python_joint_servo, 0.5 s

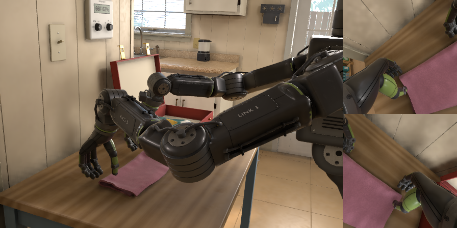R joints 65 10 -67 67 47 -78 49, 583 -10 47, -27 7 -96, 96 5 -27, 40, tips 15 20 124, 21 74 125, 4 74 125, -13 75 122, -28 77 110. L joints 58 33 -55 77 53 -78 32, 581 201 45, -28 -6 -96, -96 6 27, 40, tips 15 -20 124, 21 -75 125, 4 -74 125, -13 -75 122, -27 -77 109. Torso joints 447. Base. Camera 106 920 461, 35 -89 -27, -92 -38 4
right.servo_j([1.143, 0.178, -1.163, 1.162, 0.828, -1.369, 0.861])
right.gripper.move(0.040)
right.move_thumb(0.015, 0.020, 0.124)
right.move_index(0.021, 0.074, 0.125)
right.move_middle(0.004, 0.074, 0.125)
right.move_ring(-0.013, 0.075, 0.122)
right.move_little(-0.028, 0.077, 0.110)
left.servo_j([1.010, 0.578, -0.955, 1.343, 0.922, -1.362, 0.563])
left.gripper.move(0.040)
left.move_thumb(0.015, -0.020, 0.124)
left.move_index(0.021, -0.075, 0.125)
left.move_middle(0.004, -0.074, 0.125)
left.move_ring(-0.013, -0.075, 0.122)
left.move_little(-0.027, -0.077, 0.109)
torso.move(0.447)
base.move(0.000, 0.000, 0.000)

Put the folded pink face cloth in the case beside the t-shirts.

right.servo_j([1.155, 0.225, -1.193, 1.284, 0.770, -1.367, 0.943])
right.gripper.move(0.052)
right.move_thumb(0.015, 0.013, 0.124)
right.move_index(0.021, 0.079, 0.125)
right.move_middle(0.004, 0.081, 0.125)
right.move_ring(-0.013, 0.081, 0.122)
right.move_little(-0.028, 0.083, 0.110)
left.servo_j([0.995, 0.626, -0.939, 1.450, 0.878, -1.335, 0.608])
left.gripper.move(0.051)
left.move_thumb(0.015, -0.013, 0.124)
left.move_index(0.021, -0.080, 0.125)
left.move_middle(0.004, -0.081, 0.125)
left.move_ring(-0.013, -0.081, 0.122)
left.move_little(-0.027, -0.083, 0.109)
torso.move(0.449)
